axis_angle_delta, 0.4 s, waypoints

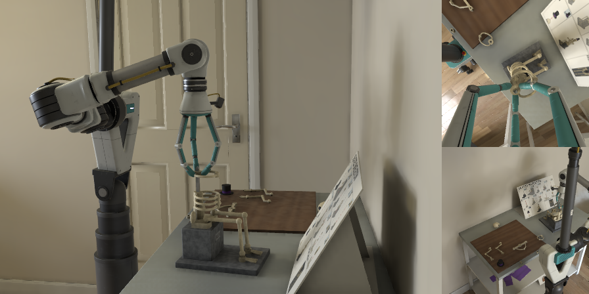R 494 -437 232, 0 0 -100, 48 -88 0, 19, tips 0 -16 199, 13 8 200, -14 8 199. Camera 897 -1583 485, -28 95 -16, 96 28 -3

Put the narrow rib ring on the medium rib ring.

position: 0.0 0.0 -4.1; rotation: 0.77 -0.56 -0.30 0.1; gripper: 0.4; thumb: 0.0 0.8 -0.2; index: -1.3 -0.6 -0.4; middle: 1.3 -0.6 -0.5
